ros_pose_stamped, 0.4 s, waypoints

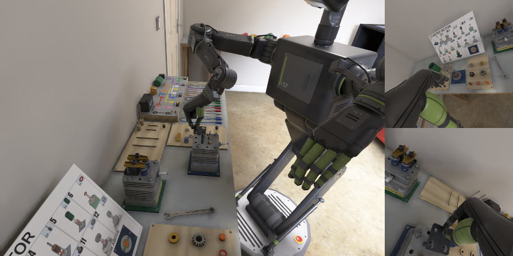R 463 -101 181, -3 5 -100, 77 -63 -5, 0, tips 15 40 124, 17 51 125, 7 45 63, -10 43 56, -22 42 51. L 405 345 339, 0 0 -100, -100 0 0, 96, tips 15 12 123, 21 -106 124, 4 -106 125, -13 -107 122, -28 -104 102. Base. Camera 780 530 652, -36 -74 -56, -90 43 2
right_pose: {position: {x: 0.4628, y: -0.1014, z: 0.1806}, orientation: {x: -0.904, y: -0.427, z: 0.002, w: 0.027}}
right_gripper: {position: 0.0000}
right_thumb: {thumb_x: 0.0148, thumb_y: 0.0402, thumb_z: 0.1238}
right_index: {index_x: 0.0167, index_y: 0.0512, index_z: 0.1252}
right_middle: {middle_x: 0.0068, middle_y: 0.0447, middle_z: 0.0626}
right_ring: {ring_x: -0.0100, ring_y: 0.0430, ring_z: 0.0557}
right_little: {little_x: -0.0220, little_y: 0.0419, little_z: 0.0511}
left_pose: {position: {x: 0.4048, y: 0.3447, z: 0.3389}, orientation: {x: 0.707, y: -0.707, z: 0.000, w: 0.002}}
left_gripper: {position: 0.0960}
left_thumb: {thumb_x: 0.0150, thumb_y: 0.0120, thumb_z: 0.1231}
left_index: {index_x: 0.0211, index_y: -0.1057, index_z: 0.1242}
left_middle: {middle_x: 0.0040, middle_y: -0.1062, middle_z: 0.1253}
left_ring: {ring_x: -0.0126, ring_y: -0.1069, ring_z: 0.1215}
left_little: {little_x: -0.0282, little_y: -0.1044, little_z: 0.1022}
base: {forward: 0.0000, left: 0.0000, turn_left: 0.000}

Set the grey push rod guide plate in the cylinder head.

right_pose: {position: {x: 0.4624, y: -0.1023, z: 0.1692}, orientation: {x: -0.904, y: -0.427, z: 0.002, w: 0.027}}
right_thumb: {thumb_x: 0.0185, thumb_y: 0.0603, thumb_z: 0.1157}
right_index: {index_x: 0.0209, index_y: 0.0313, index_z: 0.1155}
right_middle: {middle_x: 0.0067, middle_y: 0.0450, middle_z: 0.0634}
right_ring: {ring_x: -0.0100, ring_y: 0.0432, ring_z: 0.0553}
right_little: {little_x: -0.0216, little_y: 0.0420, little_z: 0.0513}
left_pose: {position: {x: 0.4049, y: 0.3444, z: 0.3389}, orientation: {x: 0.707, y: -0.707, z: 0.000, w: 0.002}}
